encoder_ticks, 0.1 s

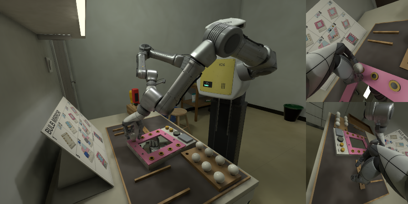R joints 101 85 -116 126 -98 24 -162, 468 -220 120, 0 0 -100, 69 72 0, 17, tips 15 27 135, 16 74 135, 7 47 80, -11 44 71. L joints 110 18 -138 83 33 -4 110, 703 -103 61, 0 0 -100, -72 69 0, 23, tips 14 -23 133, 16 -77 135, 7 -49 68, -11 -46 60. Torso joints 686. Base. Camera 1000 444 426, -59 -75 -29, -78 63 -5
3195,3018,731,3485,932,2324,200,17,15,27,135,16,74,135,7,47,80,-11,44,71,3303,2255,482,2990,2420,2008,3304,23,14,-23,133,16,-77,135,7,-49,68,-11,-46,60,686,0,0,2048

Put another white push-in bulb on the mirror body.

3195,3018,731,3486,930,2325,202,17,14,27,135,16,74,135,7,47,80,-11,44,71,3336,2259,470,3004,2436,2023,3308,23,14,-23,134,16,-77,135,7,-48,74,-11,-45,66,686,0,0,2048
